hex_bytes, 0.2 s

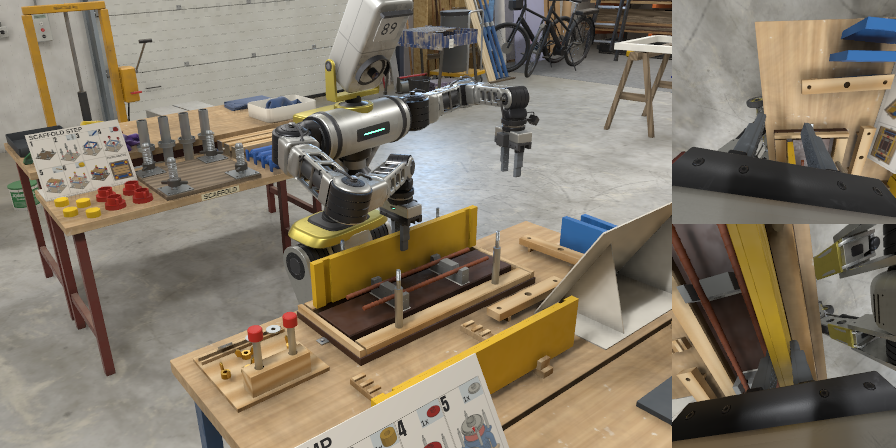R 134 673 1448, 0 100 1, -57 0 82, 18. L 478 574 1710, 0 100 -1, 35 0 -94, 50. Base. Camera 1604, -2 39 92, 100 5 0

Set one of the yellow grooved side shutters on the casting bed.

8008008007FF8007F2FF38008008008008008008BF800800800
